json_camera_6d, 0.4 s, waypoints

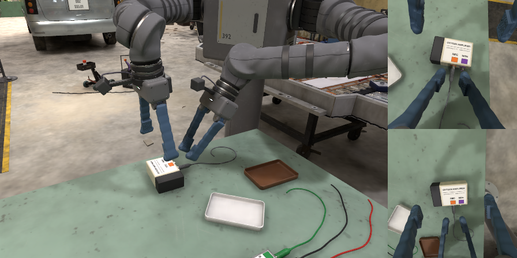R -85 28 653, 6 86 50, -51 -41 76, 124. L -12 55 707, -51 84 16, -44 -42 80, 28. Camera 438, 1 -89 -46
{"right": {"position": [-0.085, 0.028, 0.653], "rotation": [-0.858, 0.303, -0.415, -0.510, -0.408, 0.757], "gripper": 0.124}, "left": {"position": [-0.012, 0.055, 0.707], "rotation": [-0.738, -0.338, -0.584, -0.439, -0.417, 0.796], "gripper": 0.028}}

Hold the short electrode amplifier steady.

{"right": {"position": [-0.086, 0.073, 0.666], "rotation": [-0.895, 0.276, -0.352, -0.441, -0.418, 0.794], "gripper": 0.124}, "left": {"position": [-0.015, 0.057, 0.707], "rotation": [-0.736, -0.343, -0.584, -0.438, -0.417, 0.796], "gripper": 0.028}}
